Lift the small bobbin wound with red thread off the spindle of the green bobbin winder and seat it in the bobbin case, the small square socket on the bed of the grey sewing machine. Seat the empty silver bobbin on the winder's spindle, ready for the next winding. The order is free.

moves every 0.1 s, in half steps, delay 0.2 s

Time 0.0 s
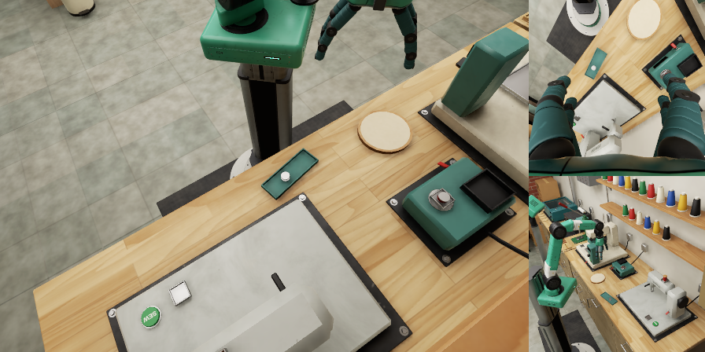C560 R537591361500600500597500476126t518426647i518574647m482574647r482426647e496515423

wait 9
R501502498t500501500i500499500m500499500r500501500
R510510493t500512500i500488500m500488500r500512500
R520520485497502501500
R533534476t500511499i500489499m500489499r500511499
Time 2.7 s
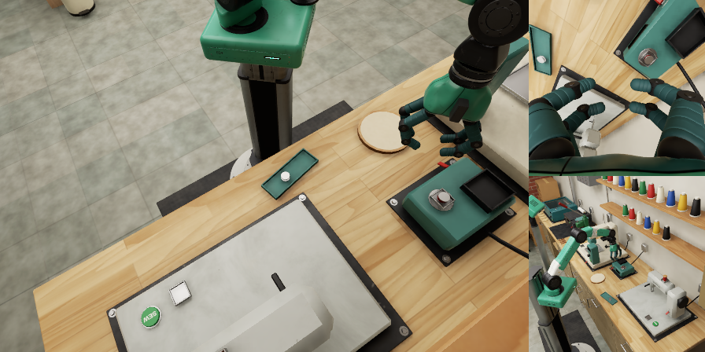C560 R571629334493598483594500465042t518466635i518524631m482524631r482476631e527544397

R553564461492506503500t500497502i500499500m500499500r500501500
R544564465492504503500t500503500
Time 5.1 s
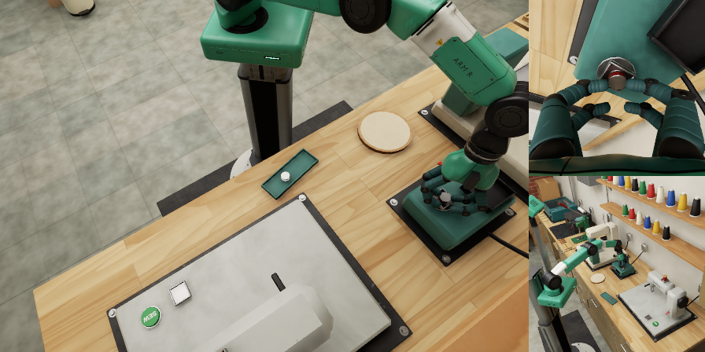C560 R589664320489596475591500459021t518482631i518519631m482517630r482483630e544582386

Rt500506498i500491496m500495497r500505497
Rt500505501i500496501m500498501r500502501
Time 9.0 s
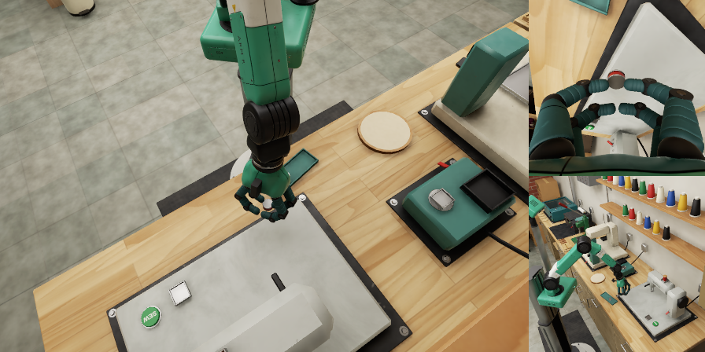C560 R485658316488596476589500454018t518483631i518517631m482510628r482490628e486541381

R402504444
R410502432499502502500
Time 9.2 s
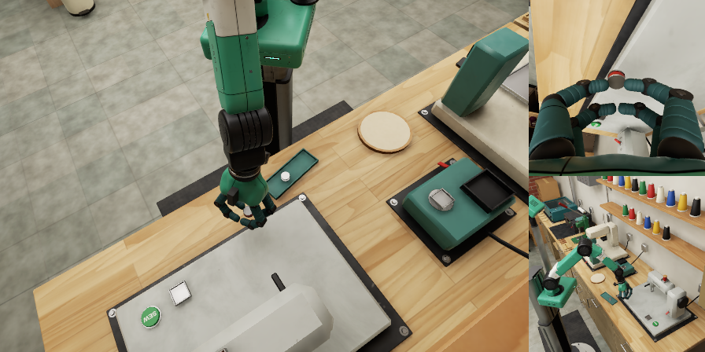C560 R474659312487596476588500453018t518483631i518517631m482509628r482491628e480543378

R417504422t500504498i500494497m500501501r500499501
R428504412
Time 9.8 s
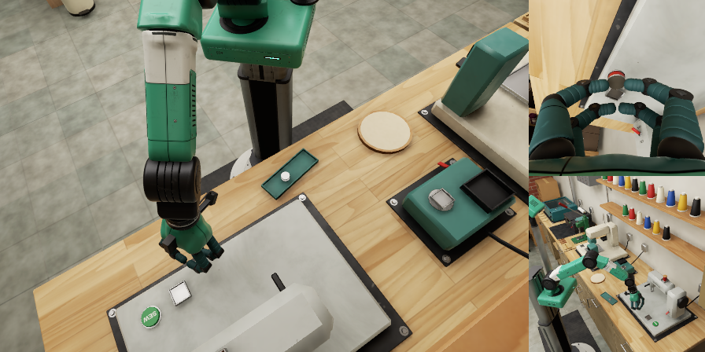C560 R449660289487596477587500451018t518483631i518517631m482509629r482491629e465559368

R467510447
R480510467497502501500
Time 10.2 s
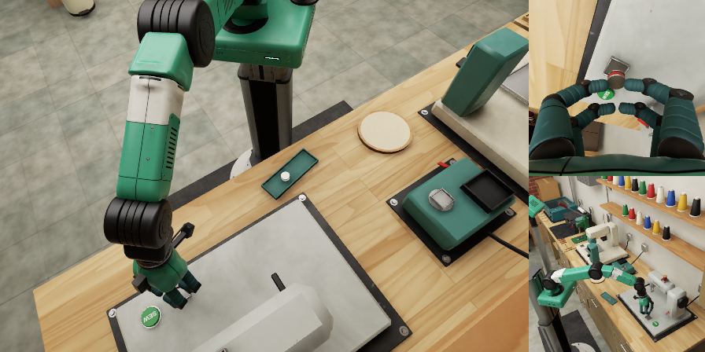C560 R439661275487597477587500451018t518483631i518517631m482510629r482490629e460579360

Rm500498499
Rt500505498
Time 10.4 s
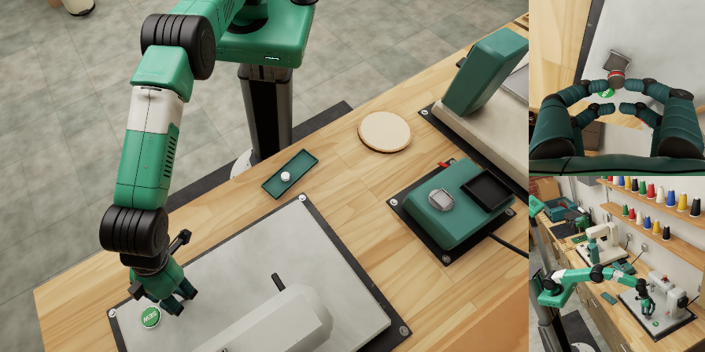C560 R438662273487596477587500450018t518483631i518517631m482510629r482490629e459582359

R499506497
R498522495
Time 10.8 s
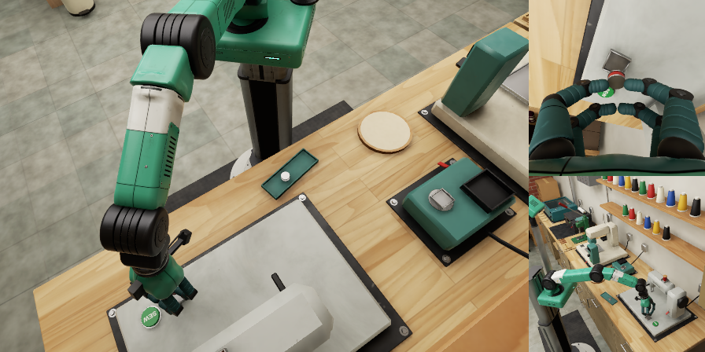C560 R438662273487596476587500450018t518483631i518517631m482508628r482492628e459582359

R499540497
R498530499m500502501
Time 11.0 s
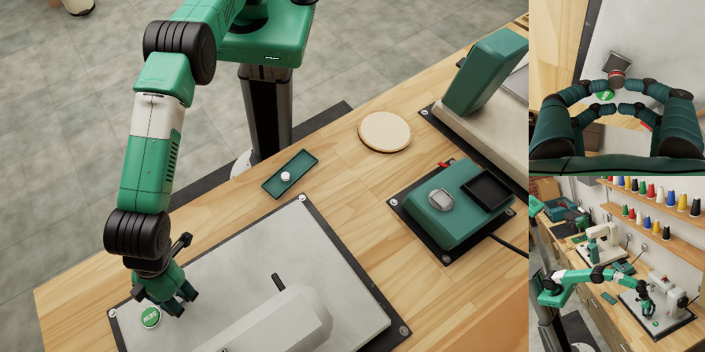C560 R438666272487596477587500450018t518483631i518517631m482508628r482492628e459586359

R500520500t500502499i500497499m500501500
R500510500t500501500i500499500m500499500
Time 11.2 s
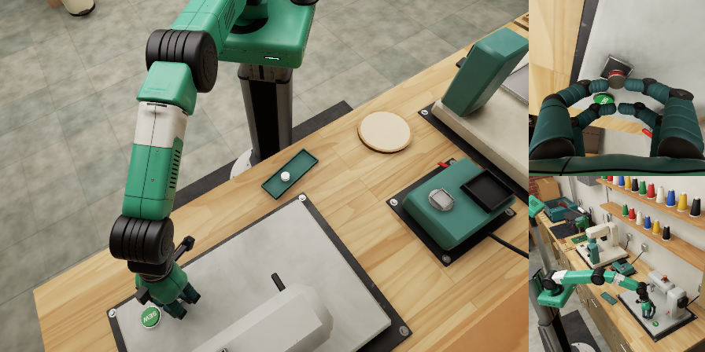C560 R437670272487596477587500450018t518483631i518517631m482509628r482491628e459589358

R501504498t500498500i500502500m500501499r500499499
Rt500496500i500504500m500503500r500496500
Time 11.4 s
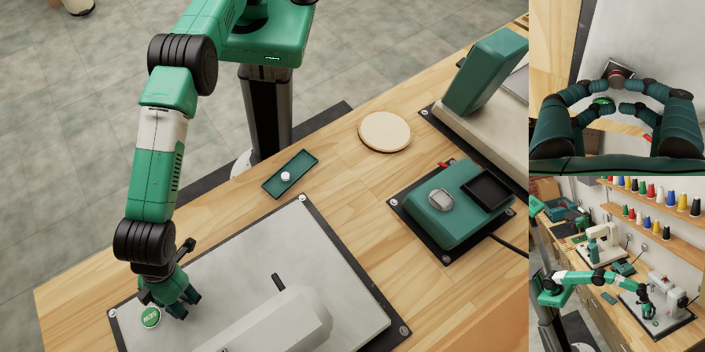C560 R437673272487596476587500450018t518483631i518517631m482510629r482491629e459590358

Rt500491501i500509500m500511500r500489500
Rt500493500i500507500m500512502r500488502
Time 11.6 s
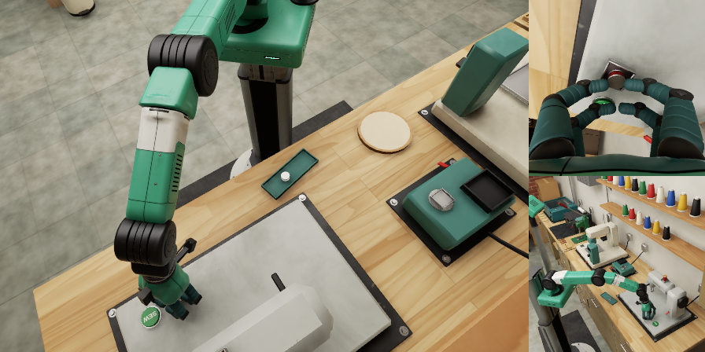C560 R437673272486596476587500450018t518483631i518517631m482509628r482491629e459591358

Rt500497500i500503500
Rt500501499m500506502r500494502
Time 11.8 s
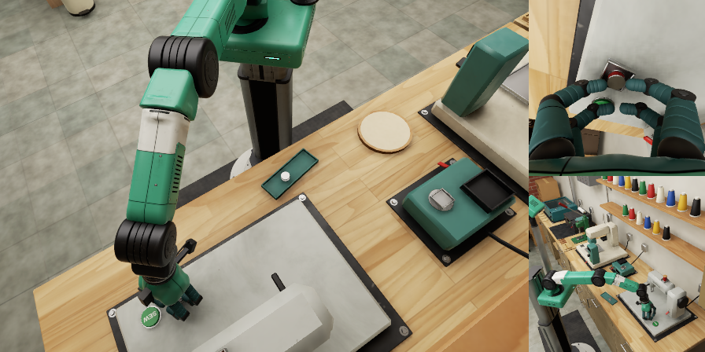C560 R437673272487596476587500450026t518479631i518521631m482512628r482487628e459591358

R500500500r500497501
R500494500
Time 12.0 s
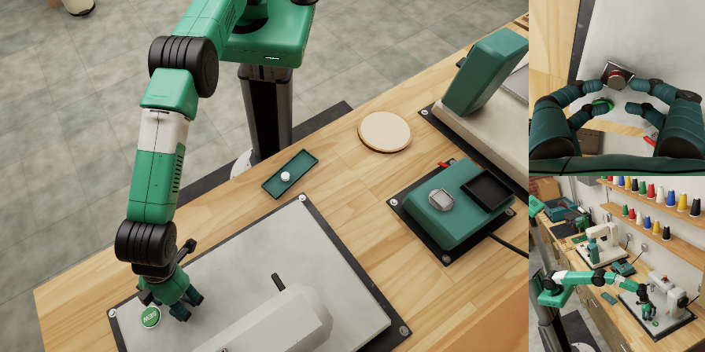C560 R437673272487596476587500450034t518475631i518524631m482520630r482480630e459591358

R500478500
R506458507
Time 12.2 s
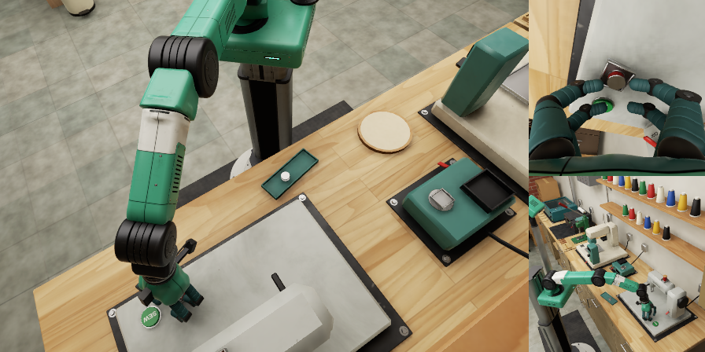C560 R437673272487596476587500450032t518476631i518524631m482522630r482478630e459591358

R517442525500506500500
R534440546500510500500
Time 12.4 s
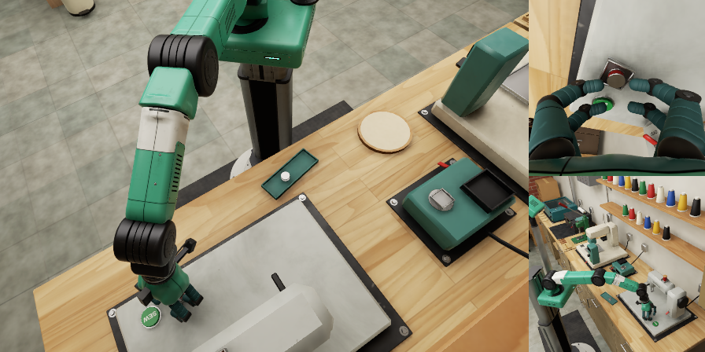C560 R437672272486596476587500450031t518477631i518524631m482523631r482477631e459590358

R551460565500514500500
R560482580503516499500
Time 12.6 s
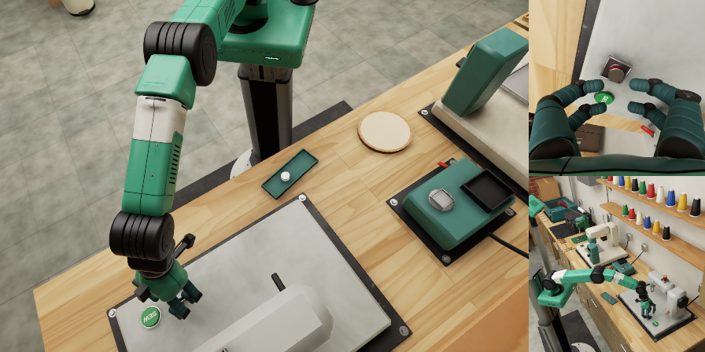C560 R439666274486596476586500449031t518477631i518524631m482523631r482477631e460582359

R566498587503518499500
R567502590503520499500
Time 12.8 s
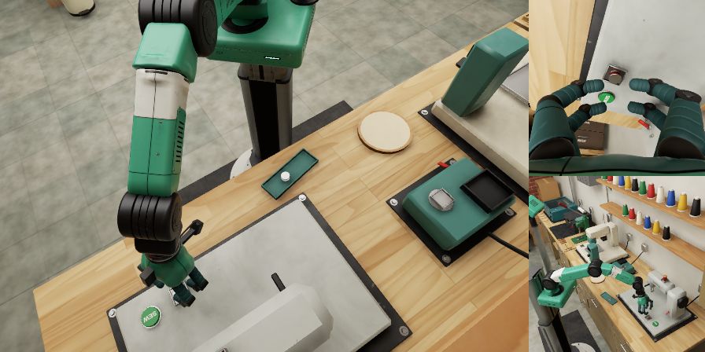C560 R443661280485596477584500445031t518477631i518524631m482523631r482477631e463570363

R568506593503520499500
R567506590503522499500
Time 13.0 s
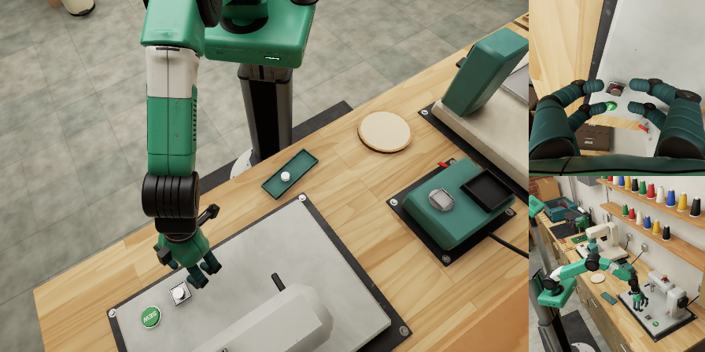C560 R450661289484596478580500440031t518477631i518524631m482523631r482477631e467561367

R566506592503522499500
R567506590503522499500
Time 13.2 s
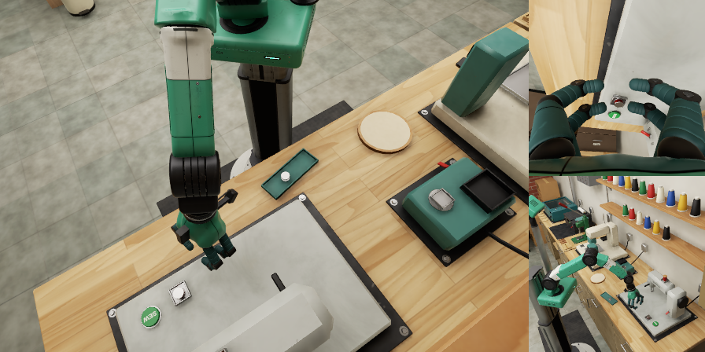C560 R457661298483596480575500434031t518477631i518524631m482523631r482477631e471554370

R568506593501522498500
R568506591501522498500
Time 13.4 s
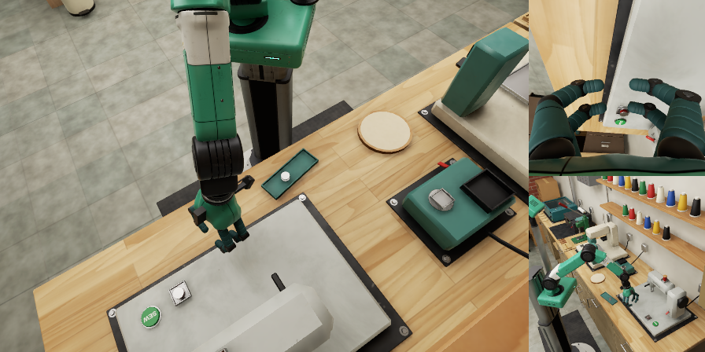C560 R464662308481596481570500429031t518477631i518524631m482523631r482477631e476549374

R568506591503520499500
R567506588503520499500
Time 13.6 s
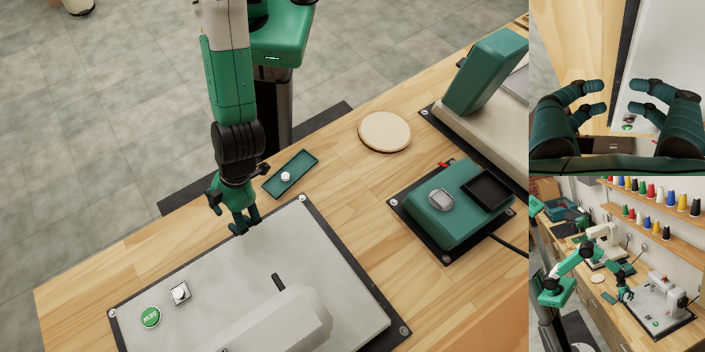C560 R471662317480597483564500423031t518477631i518524631m482523631r482477631e480544377

R567508590503520499500
R567512590501520498500
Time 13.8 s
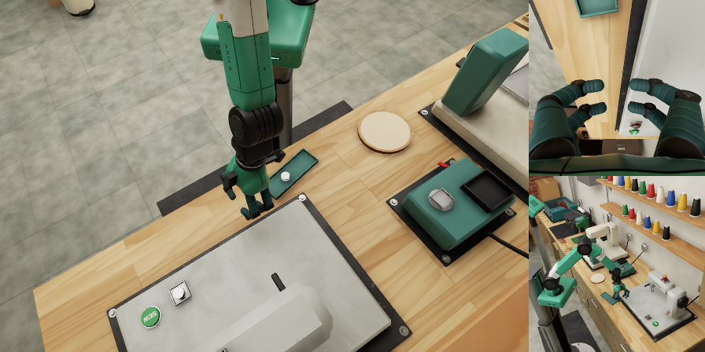C560 R478663326479597485559500419031t518477631i518524631m482523631r482477631e485541380

R562522581501516498500
R551532567501514498500
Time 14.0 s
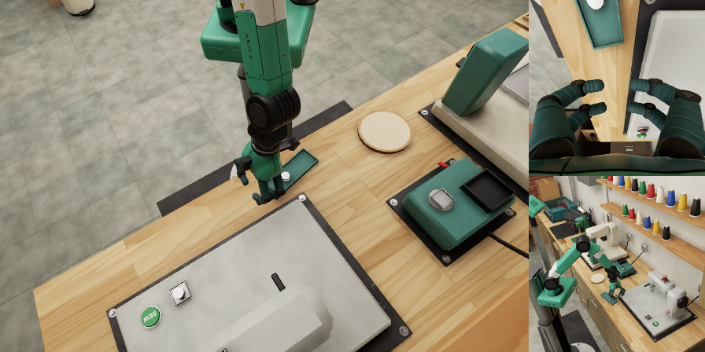C560 R485664336478597487553500415031t518477631i518524631m482523631r482477631e490539383

R531538543
R514534522503504499500
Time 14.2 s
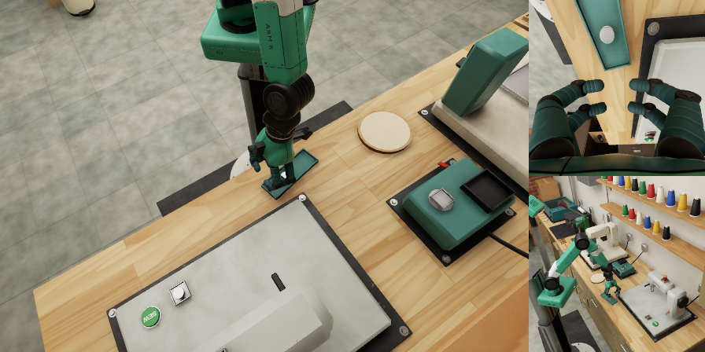C560 R492665345478597488548499412031t518477631i518524631m482523631r482477631e496537386

R506520507
hold
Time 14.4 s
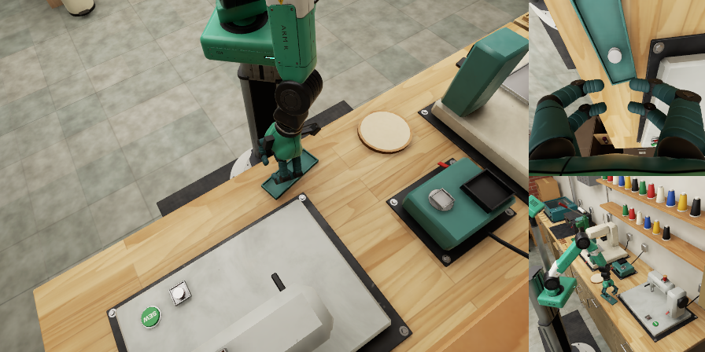C560 R495669350478597488545499410031t518477631i518524631m482523631r482477631e499539385

R500500500
hold
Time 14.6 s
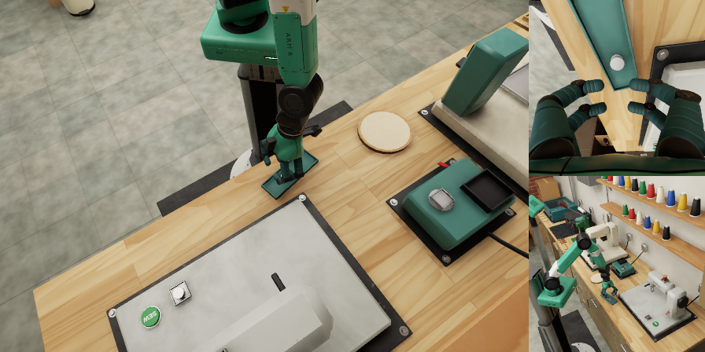C560 R496672351478597490544500410031t518477631i518524631m482523631r482477631e500541384

R500506500
R500520500
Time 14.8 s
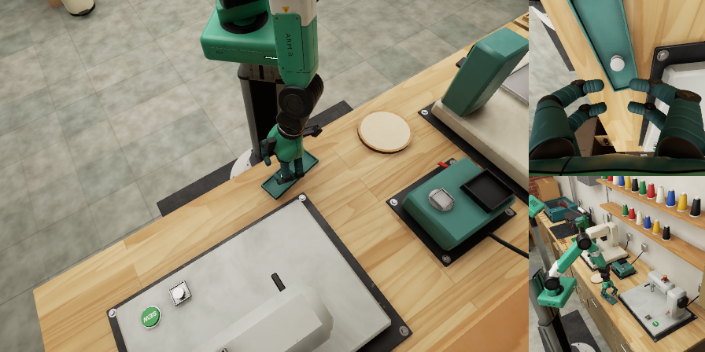C560 R496672351478597490544500410031t518477631i518524631m482523631r482477631e500541384

R503536499
R503546499498500499500
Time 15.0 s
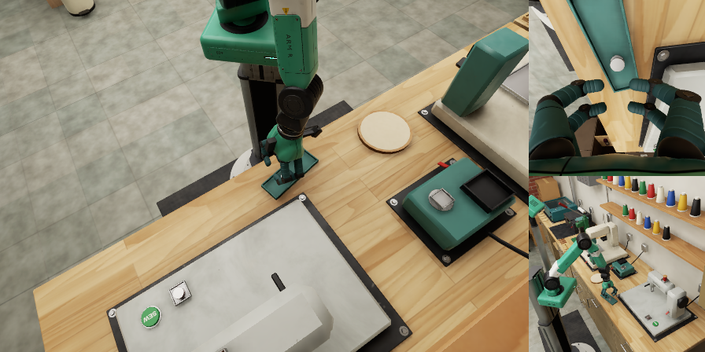C560 R496673351478597490544500410031t518477631i518524631m482523631r482477631e500541384

R503546499
R502536501
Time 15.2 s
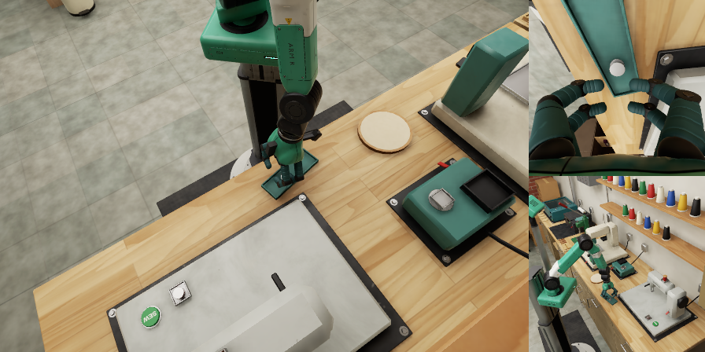C560 R496677351478597490544500410031t518477631i518524631m482523631r482477631e501544382

R503522499
hold
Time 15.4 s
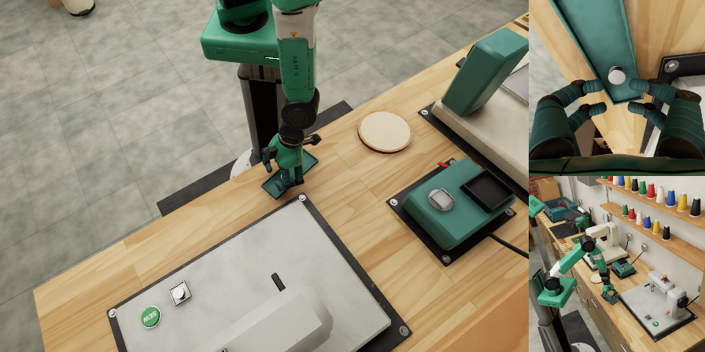C560 R497681351479597489544500410031t518477631i518524631m482523631r482477631e502547379

R500502500
hold
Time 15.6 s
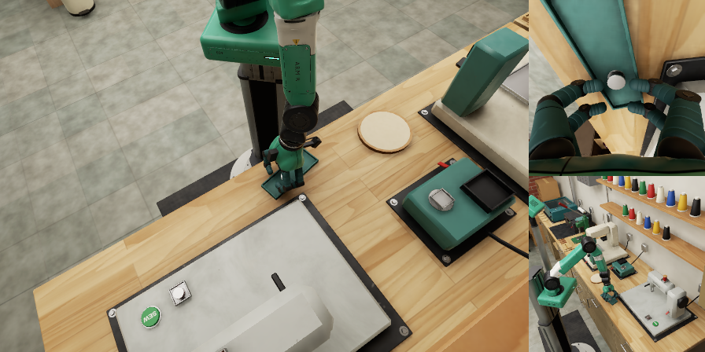C560 R497683350479597489544499410031t518477631i518524631m482523631r482477631e503550378

Rt500506500i500494499m500495500r500505500
hold
Rm500495500r500505500
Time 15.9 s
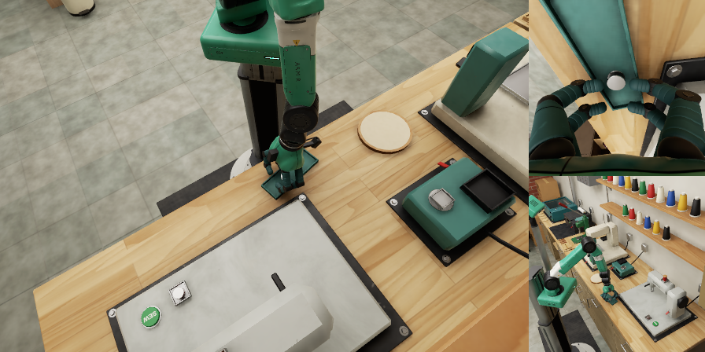C560 R497683350479597489544499410031t518477631i518524631m482523631r482477631e503550377

Rt500503500i500495500m500495500r500505500
Rt500497500i500500501m500495500r500505500
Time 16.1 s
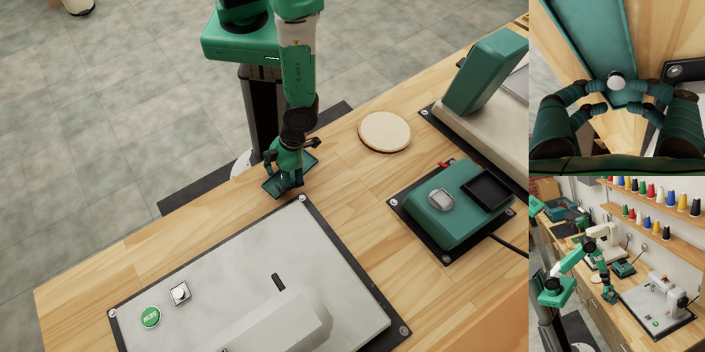C560 R497683350479597489544499410023t518481631i518520631m482520631r482480631e503550377

Rt500498499i500498499m500499499r500501499
Rt500501498i500495497m500497498r500503498
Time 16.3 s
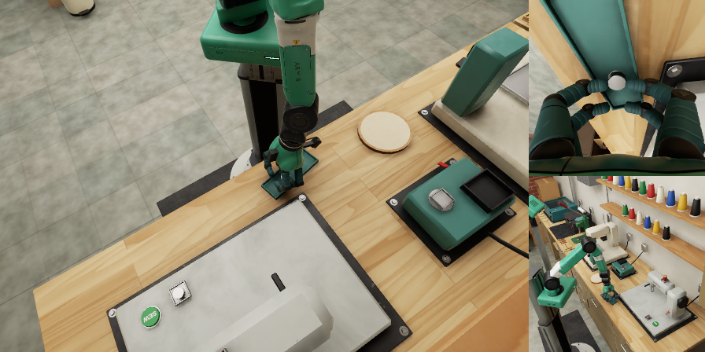C560 R497683350479597489544499410021t518482631i518519631m482518631r482482631e503550377

Rt500505498i500492497m500495497r500505497
Ri500494498r500505498
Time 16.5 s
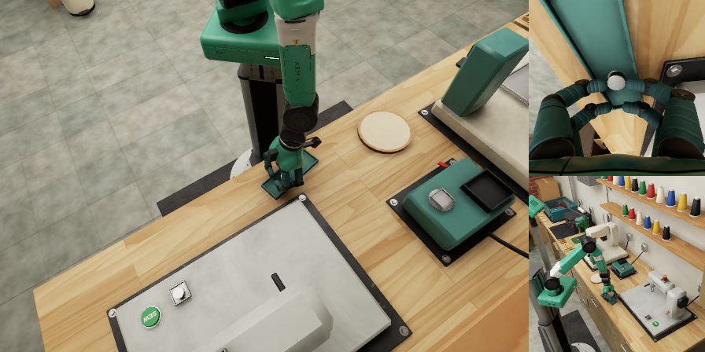C560 R497683350479597489544499410022t518480631i518518631m482515631r482485630e503550377

Ri500494498
R500498500t500505498i500493497m500497499r500503499
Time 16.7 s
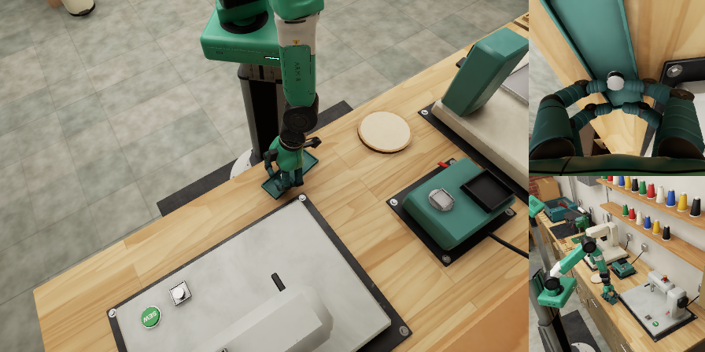C560 R497683351479597489544499410020t518481630i518517630m482514629r482486629e503550377

R500490500i500492497
R500478500t500507497i500490496m500496499r500504499
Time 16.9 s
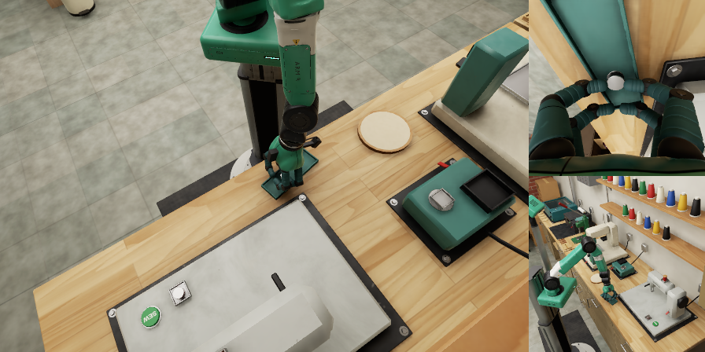C560 R497683351479597489544499410019t518481630i518517630m482511628r482489628e503550377

R500462500
R500452500
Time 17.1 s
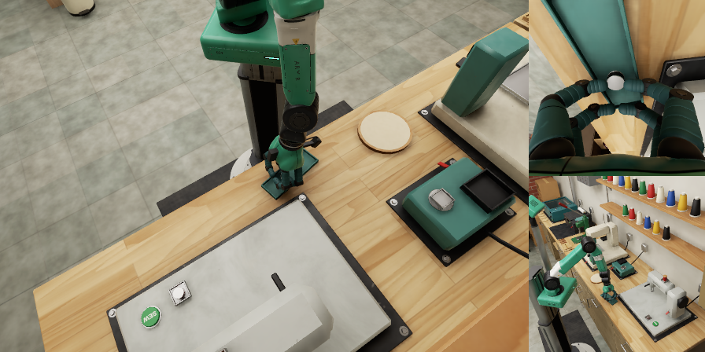C560 R497682351479597489544499410019t518482631i518516630m482509627r482491628e503549378

R500454500
R500466500i500491496
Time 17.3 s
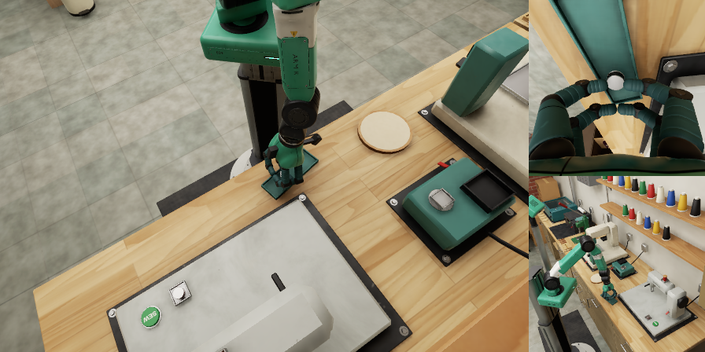C560 R497679351479597489544499410019t518482631i518516631m482507627r482492627e502546380

R500482500m500500501r500500501
Rt500506497i500492497m500501501r500499501
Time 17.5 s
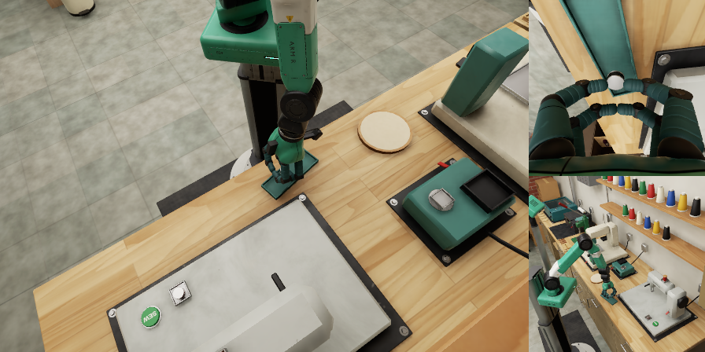C560 R497674351479597489544499410019t518482631i518516631m482507627r482493627e501542383

Ri500493497m500502501r500498501
Rt500505498m500502501r500498501
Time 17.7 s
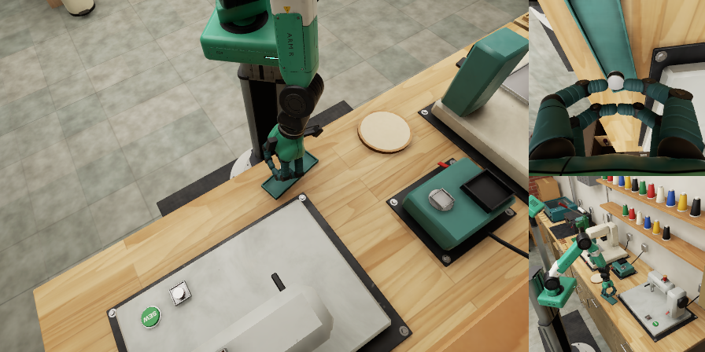C560 R497672351479597489544499410019t518482631i518516631m482507627r482493627e501541384

R503498497t500504498i500494497m500502501r500498501
R519490493502498501500m500502501r500498501
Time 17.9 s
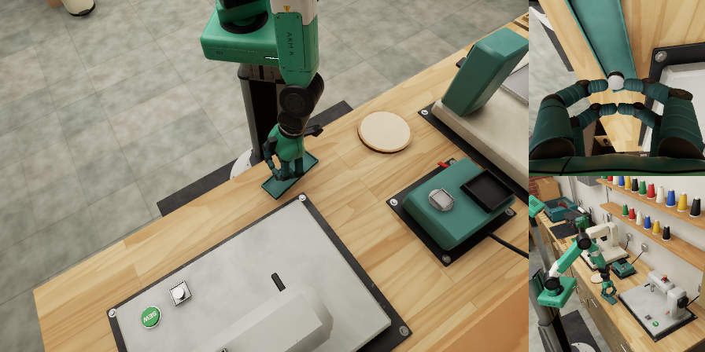C560 R497672351479597489544499410019t518482631i518516631m482508628r482492628e501541384

R539480487502496501500
R562470480502492501500
